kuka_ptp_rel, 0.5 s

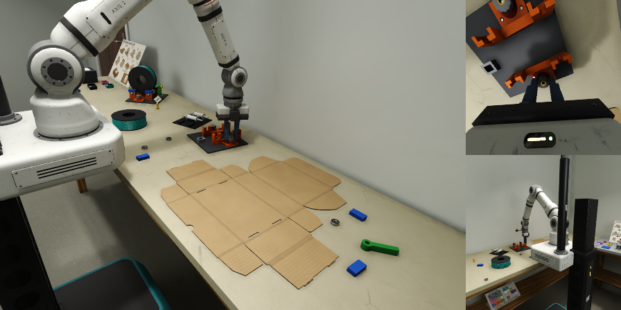R joints 7 45 108 0 27 -71, 569 -62 862, 0 0 -100, 90 -43 0, 24. Torso joints 571. Base. Camera -55 -822 1294, 57 68 -46, 78 -62 5

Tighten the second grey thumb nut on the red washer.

PTP_REL {A1 -0.20, A2 -0.10, A3 0.30, A4 -0.53, A5 -0.68, A6 55.64}
GRIP(0.4)
